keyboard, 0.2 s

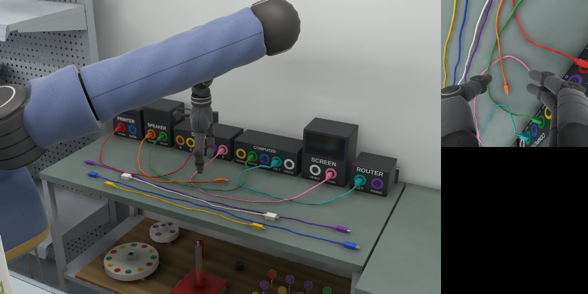R -66 754 1532, 0 100 1, 13 -1 99, 70, tips 0 -57 176, 15 36 174, -15 36 174. Base. Camera 824, -1 42 91, 100 2 0

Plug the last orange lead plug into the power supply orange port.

> d28 f7 s15 q6 x15 thumb 0 7 -5 index 0 -7 -6 middle 0 -7 -6
